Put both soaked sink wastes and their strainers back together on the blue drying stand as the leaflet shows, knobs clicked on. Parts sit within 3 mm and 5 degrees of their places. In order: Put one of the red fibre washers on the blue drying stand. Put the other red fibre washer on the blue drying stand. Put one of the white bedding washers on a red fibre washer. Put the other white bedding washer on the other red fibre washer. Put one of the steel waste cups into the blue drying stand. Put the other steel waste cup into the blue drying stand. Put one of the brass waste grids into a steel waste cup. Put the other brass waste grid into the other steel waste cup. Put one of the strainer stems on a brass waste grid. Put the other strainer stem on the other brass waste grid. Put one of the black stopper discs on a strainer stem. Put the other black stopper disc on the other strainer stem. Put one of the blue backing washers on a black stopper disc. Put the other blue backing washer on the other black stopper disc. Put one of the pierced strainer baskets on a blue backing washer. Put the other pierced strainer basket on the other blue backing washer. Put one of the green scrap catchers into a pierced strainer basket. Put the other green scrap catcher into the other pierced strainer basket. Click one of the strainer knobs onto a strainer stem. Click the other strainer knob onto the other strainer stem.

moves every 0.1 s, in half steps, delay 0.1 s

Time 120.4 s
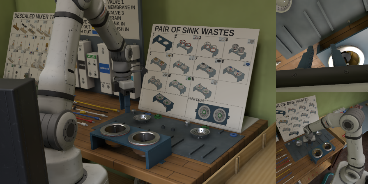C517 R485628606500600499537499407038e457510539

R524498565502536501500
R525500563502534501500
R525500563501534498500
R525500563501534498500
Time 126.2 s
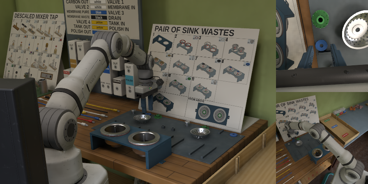C517 R506650661500600500437500422038e474557582

R498468499
R500482500
hold
hold
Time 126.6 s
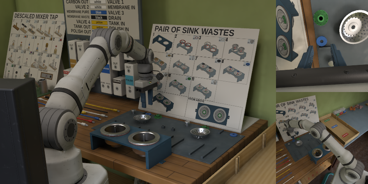C517 R506645662500600500437500422038e473554580

hold
R500506500
R500514500
R501528498
R499536497
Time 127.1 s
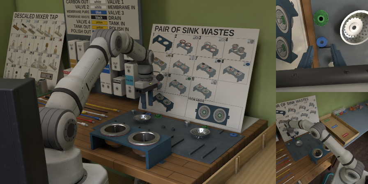C517 R506647662500600500437500422038e473555581

R499538497
R500532500
R500522500
R500514500
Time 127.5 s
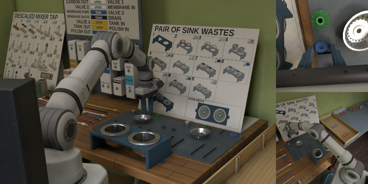C517 R506654661500600500437500422038e474558582

hold
hold
R500500500502500501494
hold
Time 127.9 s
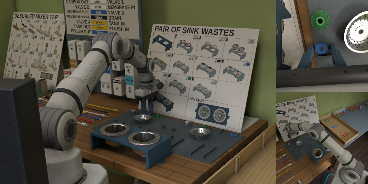C517 R506655661500600500437500422038e474559582

hold
hold
R500498500500500500494
hold
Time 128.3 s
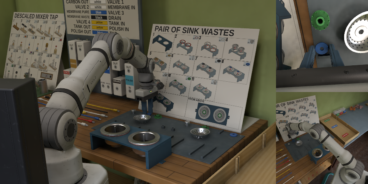C517 R506655661500600501437500422029e474558582

R500500500500500500494
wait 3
R500488500
R500476500
R501452498
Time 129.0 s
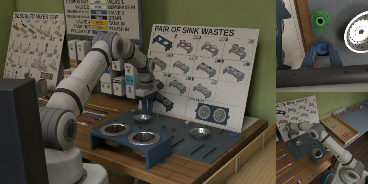C517 R506654661500600501437500422029e474557582

R499434497
R497420489
R492420479497498501500
R488432470497490501500
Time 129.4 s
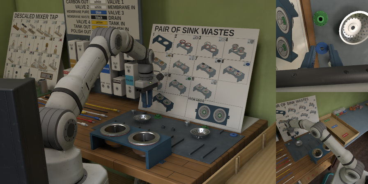C517 R506643661500600501437501422029e473552579

R486450464500482500500
R484466456500470500500
R482476448500464500500
R479486441500462500500
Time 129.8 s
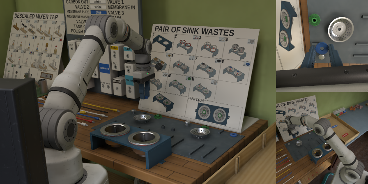C517 R503631652500600500450500413029e469538570

R478492439498462499500
R478496439498464499500
R477498440499464502500
R476500438499466502500
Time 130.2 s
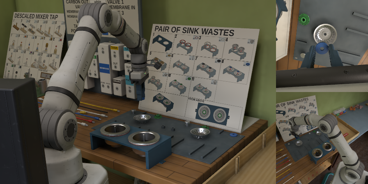C517 R499630640500600500474501403029e466528562

R476498438500466500500
R476498438498466499500
R478498439498466499500
R478500439500466500500
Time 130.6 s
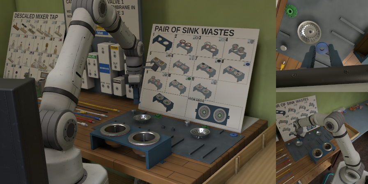C517 R494629627500600500499500400029e463520554

R478500439500466500500
R478500439499466502500
R478500439497466501500
R478500439498466499500
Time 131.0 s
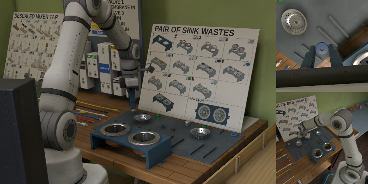C517 R490630615500600500523500403029e460514545

R476498438500464500500
R476498438500464500500
R478500439500466500500
R478500439500466500500
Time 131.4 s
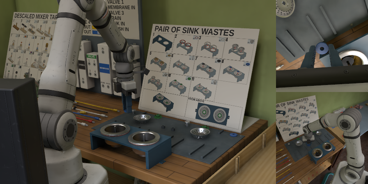C517 R486629603500600500544500410029e457510538

R478500439498466499500
R478500439498468499500
R477502440499472502500
R480504447499474502500
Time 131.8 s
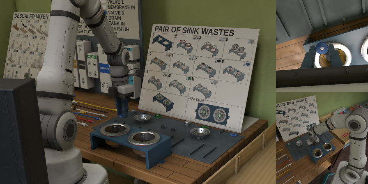C517 R481630589500600500566500425029e453505528

R482506455500474500500
R489508471498480499500
R494510483498488499500
hold
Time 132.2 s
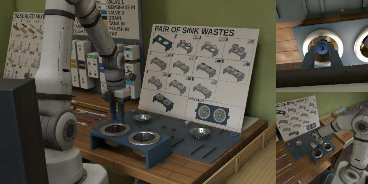C517 R478631581500600500577500436029e451504524

R498502499500498500500
R500500500
hold
hold
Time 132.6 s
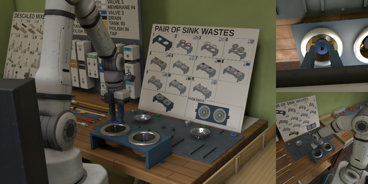C517 R477632581500600500578500437029e451504524

R498500496
R494500494
R494502494
R494502494
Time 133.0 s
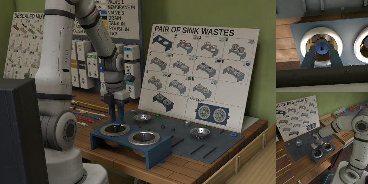C517 R477632580500600500578500437029e451504524

R495502493
R493502492
R493502492
R495504493
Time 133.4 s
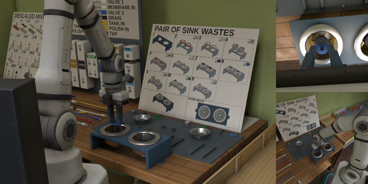C517 R476632579500600500578500437029e450504523

R498506496
R498508499
R500510500
R500510500
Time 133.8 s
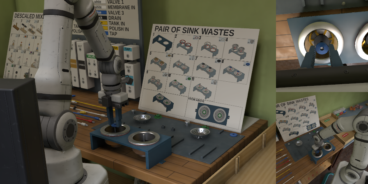C517 R475633578500600500578500437029e450504523

R500510500
R500512500
R500512500
R500512500
